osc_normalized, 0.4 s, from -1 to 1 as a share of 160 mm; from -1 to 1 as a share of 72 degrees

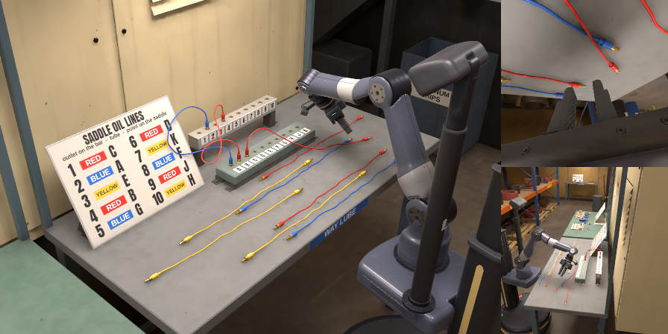R 520 -109 951, -31 -53 -79, 87 -50 0, 24. Base. Camera -729 1205 1937, 68 -49 -54, -59 -81 0

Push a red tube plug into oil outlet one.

[0.023, -0.326, -0.209, -0.078, 0.021, 0.338, 0.56, 0.000, 0.000, 0.000]
